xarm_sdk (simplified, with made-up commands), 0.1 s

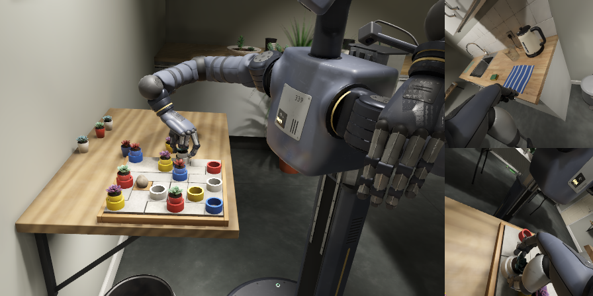R 328 -253 926, 1 2 -100, -76 65 1, 39, tips 15 18 125, 24 72 125, 6 72 126, -10 42 59, -22 40 54. L 230 398 1190, 0 0 -100, -87 -50 0, 96, tips 15 12 123, 21 -106 124, 4 -106 125, -13 -107 122, -28 -104 102. Camera 591 691 1410, -35 -83 -43, -93 36 6
right.set_servo_cartesian([328.2, -253.1, 926.2, 179.6, 1.3, -130.9])
right.set_gripper_position(346)
right.move_thumb(14.9, 17.9, 124.6)
right.move_index(23.9, 71.6, 125.5)
right.move_middle(6.3, 72.3, 125.8)
right.move_ring(-10.0, 41.8, 59.4)
right.move_little(-21.5, 40.5, 53.9)
left.set_servo_cartesian([230.3, 398.4, 1190.3, 180.0, 0.0, -60.0])
left.set_gripper_position(850)
left.move_thumb(15.1, 12.0, 123.1)
left.move_index(21.1, -105.7, 124.2)
left.move_middle(4.0, -106.2, 125.3)
left.move_ring(-12.5, -106.9, 121.5)
left.move_little(-28.1, -104.4, 102.2)

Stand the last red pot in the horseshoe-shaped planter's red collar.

right.set_servo_cartesian([330.2, -255.5, 951.4, 179.7, 1.4, -131.4])
right.set_gripper_position(480)
right.move_thumb(14.6, 11.5, 124.6)
right.move_index(24.0, 80.6, 125.5)
right.move_middle(6.3, 80.4, 125.8)
right.move_ring(-10.0, 39.3, 63.3)
right.move_little(-21.5, 40.6, 56.9)
left.set_servo_cartesian([230.3, 398.5, 1190.3, 179.9, -0.1, -60.1])
